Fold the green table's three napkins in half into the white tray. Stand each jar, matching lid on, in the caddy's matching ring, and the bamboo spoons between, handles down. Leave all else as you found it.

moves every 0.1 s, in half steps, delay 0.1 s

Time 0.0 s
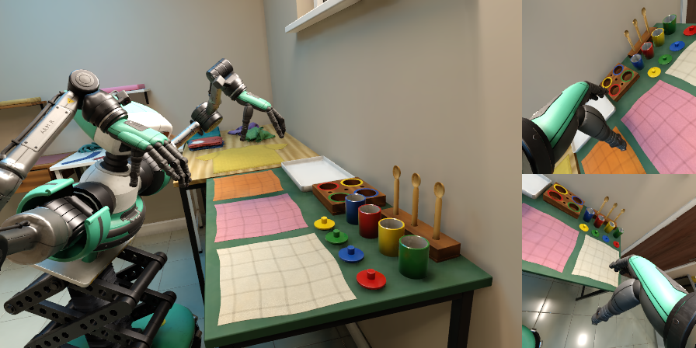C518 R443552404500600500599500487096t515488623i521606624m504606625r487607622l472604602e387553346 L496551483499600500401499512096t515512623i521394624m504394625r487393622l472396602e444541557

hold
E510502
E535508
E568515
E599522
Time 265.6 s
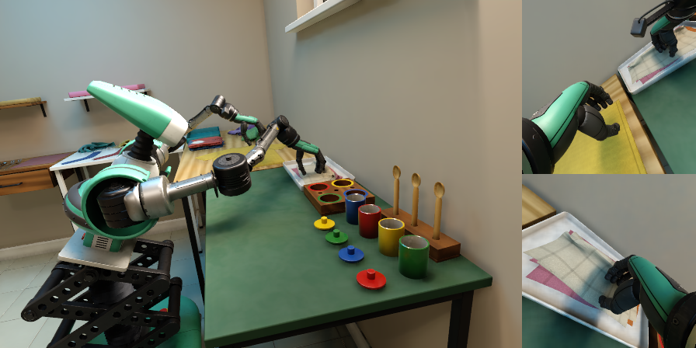C518 R539599532505600501599495516035t515522624i521572625m504572625r487573622l473575610e474568453 L487576582517598503403518484041t514481624i521425625m504425626r487425622l472423609e388570616

hold
hold
hold
hold
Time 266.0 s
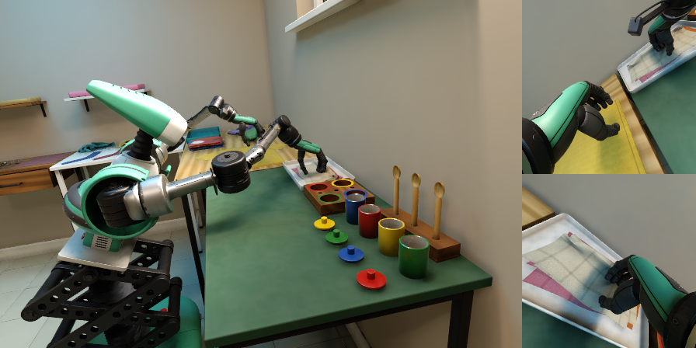C518 R540599532505600501599495516035t515522624i521572625m504572625r487573622l473575610e473567454 L486576582517598503403518484041t514481624i521425625m504425626r487425622l472423609e386569616

hold
hold
L500500500
hold
L500500500
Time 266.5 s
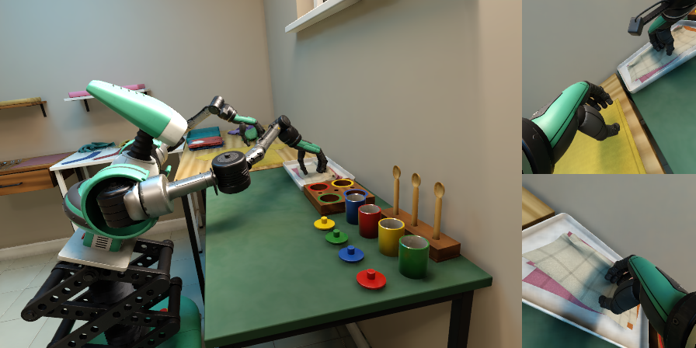C518 R541599532505600501599495516035t515522624i521572625m504572625r487573622l473575610e473567454 L486576582517598503403517484041t514481624i521425625m504425626r487425622l472423609e387569616

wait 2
R500500500
R500502500
R500504500
R500504500
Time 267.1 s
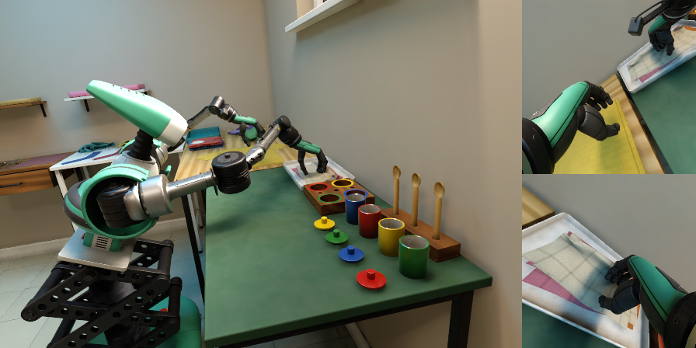C518 R541600532505600501599495516035t515522624i521572625m504572625r487573622l473575610e473567454 L486577582517598503403517484041t514481624i521425625m504425626r487425622l472423609e387569616

hold
R498502499
R501502498
R504500496
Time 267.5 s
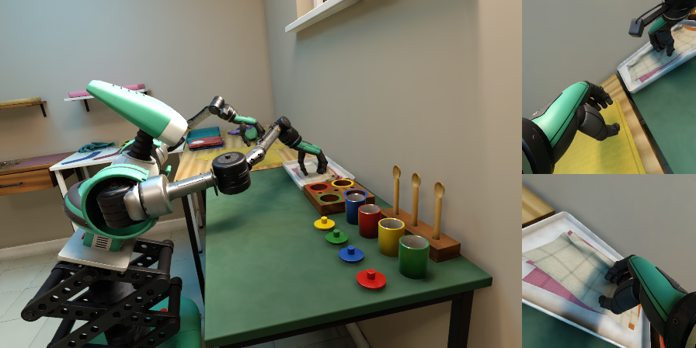C518 R541600532505600501599495516035t515522624i521572625m504572625r487573622l473575610e473568454 L486577582517598503403517484041t514481624i521425625m504425626r487425622l472423609e387569616

R505500494
R508500493
R508502493
R506502492
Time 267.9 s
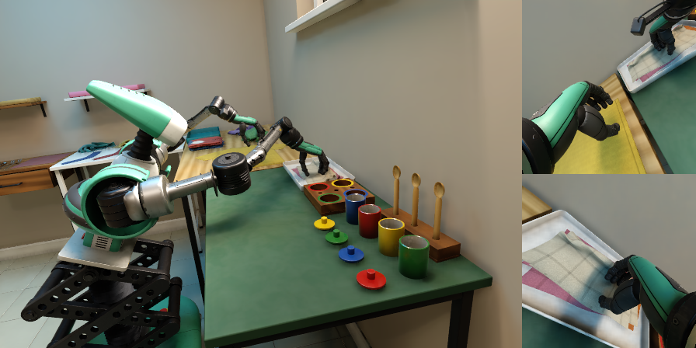C518 R542601531505600501599495516035t515522624i521572625m504572625r487573622l473575610e474568453 L486577582517598503403517484041t514481624i521425625m504425626r487425622l472423609e387569616

R505500494
hold
R501500498
Rt500500501
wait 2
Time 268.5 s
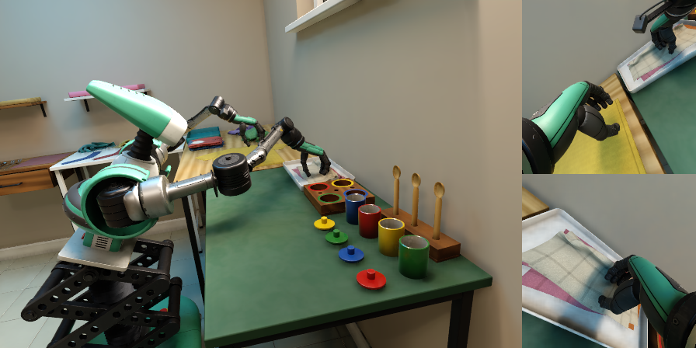C518 R543601530505600501599495516035t515522624i521572625m504572625r487573622l473575610e474568453 L486577582517598503403517484041t514481624i521425625m504425626r487425622l472423609e387569616

R499502502
R500504504
R498502508t499500500
R496502512
R496502513
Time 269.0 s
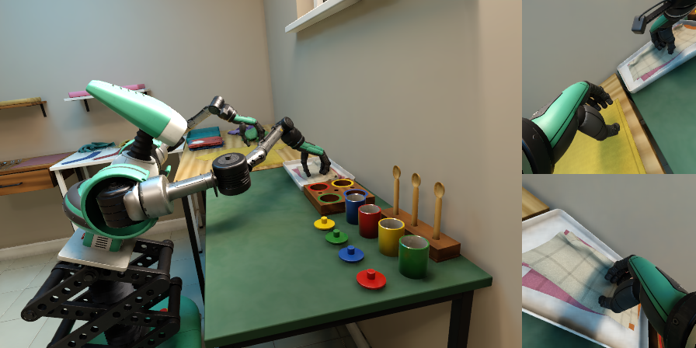C518 R543601531505600501599495516035t514522625i521572625m504572625r487573622l473575610e474568453 L486576582517598503403517484041t514481624i521425625m504425626r487425622l472423609e387569616

R496502512t501500499
R497502510t502500499
R498502508
Rt503499500
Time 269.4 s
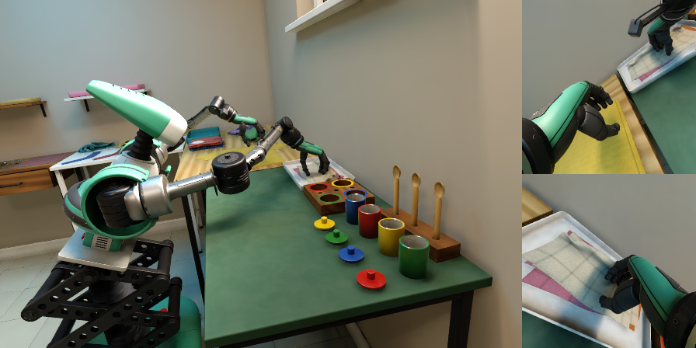C518 R542601533505600500599495516034t513522624i521572625m504572625r487573622l473575610e473568456 L486577582517598503403517484041t514481624i521425625m504425626r487425622l472423609e387569616

hold
R500500500
hold
Rt501499501
hold
R500498500t501499501
R500496500
R501498498
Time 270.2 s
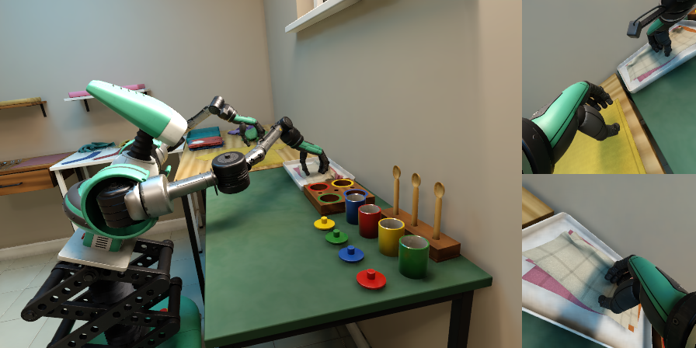C518 R542601533505600501599495516035t515522624i521572625m504572625r487573622l473575610e473568456 L486577582517598503403517484041t514481624i521425625m504425626r487425622l472423609e387569616

R500498496
R500498491t500499500
R501500489
R504500488
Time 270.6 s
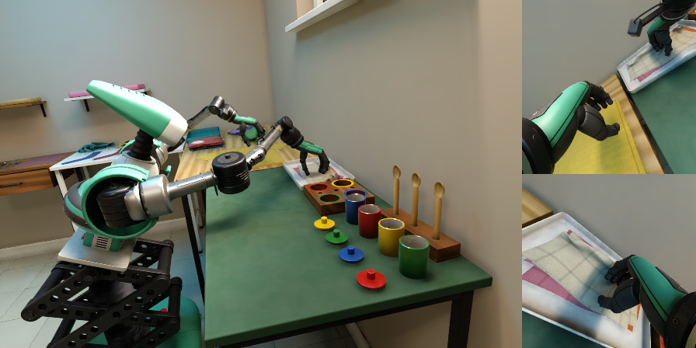C518 R542600532505600501599495516036t516521625i521572625m504572625r487573622l473575610e473568455 L486577582517598503403517484041t514481624i521425625m504425626r487425622l472423609e387569616

R504500488t499500500
R503500490t499501500
R501500494
R500498496t499501499
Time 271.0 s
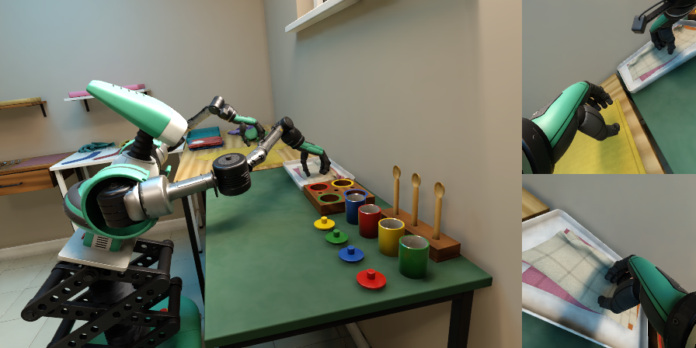C518 R543601530505600501599495516036t516521625i521572625m504572625r487573622l473575610e474568453 L486577582517598503403517484041t514481624i521425625m504425626r487425622l472423609e387569616

hold
Rt498500499
Rt499500500
hold
R499500502t501500501
R498502504
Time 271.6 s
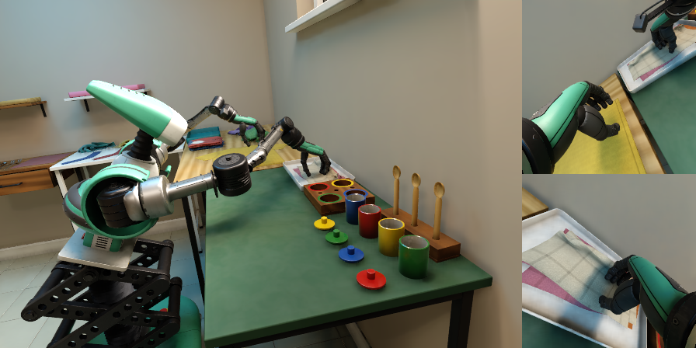C518 R543600530505600501599495516035t514522624i521572625m504572625r487573622l473575610e474568452 L486577582517598503403517484041t514481624i521425625m504425626r487425622l472423609e387569616

R497502505
R496502507
R496502509
R496500509
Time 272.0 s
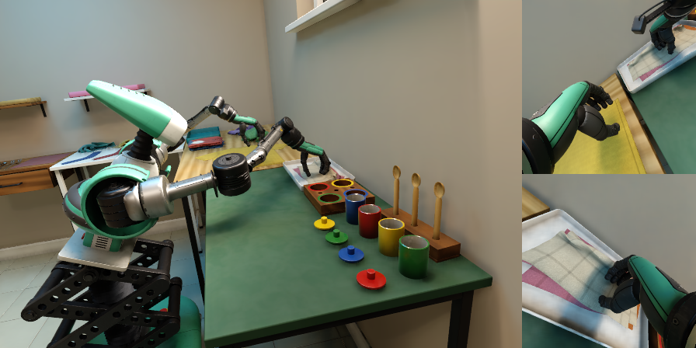C518 R543601531505600501599495516035t515522625i521572625m504572625r487573622l473575610e474568453 L486577582517598503403517484041t514481624i521425625m504425626r487425622l472423609e387569616

R495496506
R496490503t501499500
R496480500
R495470497
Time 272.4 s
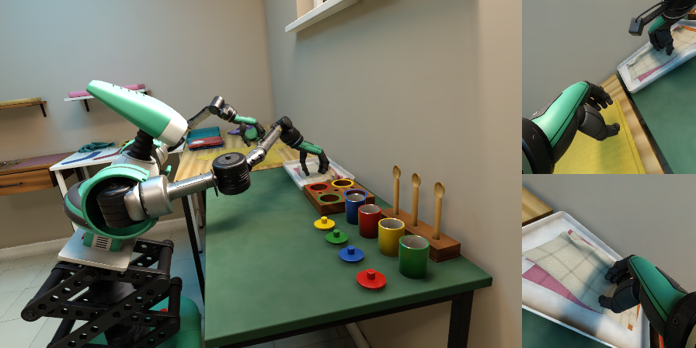C518 R542600532505600501599495516035t515522625i521572625m504572625r487573622l473575610e473568455 L486577582517598503403517484041t514481624i521425625m504425626r487425622l472423609e387569616

R491458496
R489448490
R486444484
R483448476
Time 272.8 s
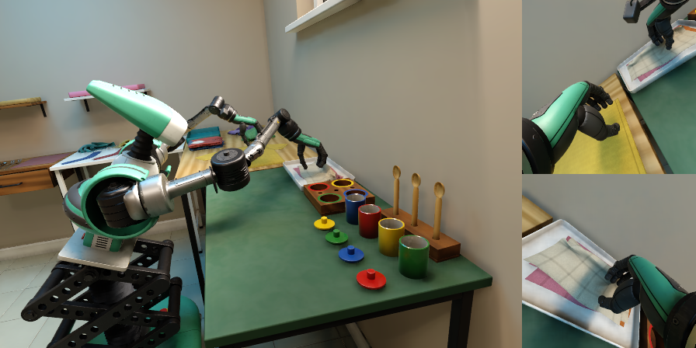C518 R540592531505600501599495516035t515521625i521572625m504572625r487573622l473575610e473565454 L486577582517598503403517484041t514481624i521425625m504425626r487425622l472423609e387569616

R486462478
R495482488
hold
hold
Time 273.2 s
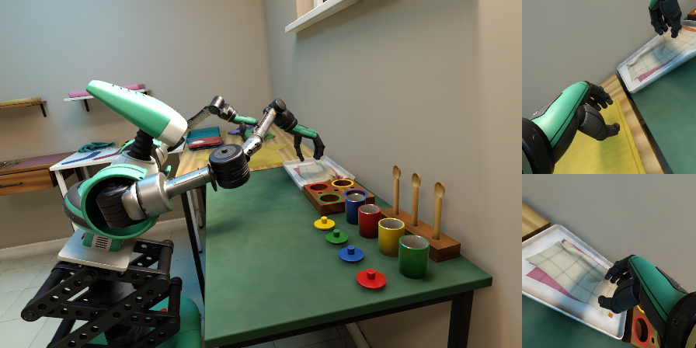C518 R538584528505600501599495516035t515521625i521572625m504572625r487573622l473575610e473562450 L486576582517598503403517484041t514481624i521425625m504425626r487425622l472423609e387569616

hold
B501495499
B502484497
B504468494
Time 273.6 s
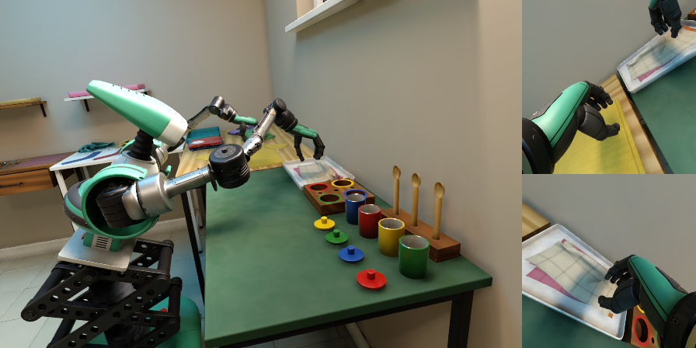C518 R538584527505600501599495516035t515521625i521572625m504572625r487573622l473575610e474562450 L486577582517598503403517484041t514481624i521425625m504425626r487425622l472423609e387569616

Rt499500500 B505454492
B506445490
B506443489
B506445490
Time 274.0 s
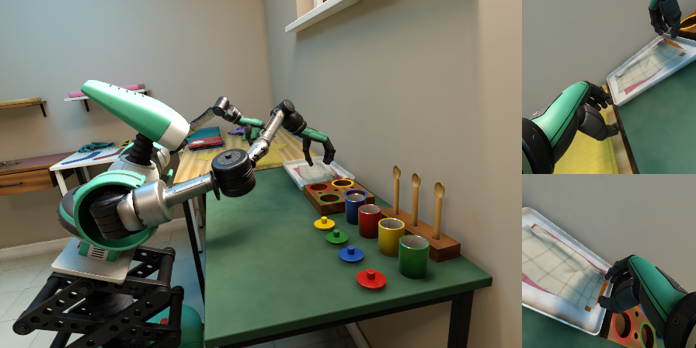C518 R545584506505600500599495513035t515521625i521572625m504572625r487573622l473575610e478562431 L494577562517598502402517487041t514481624i521425625m504425626r487425622l472423609e395569598

B506453492
B504465494
B502481496
hold
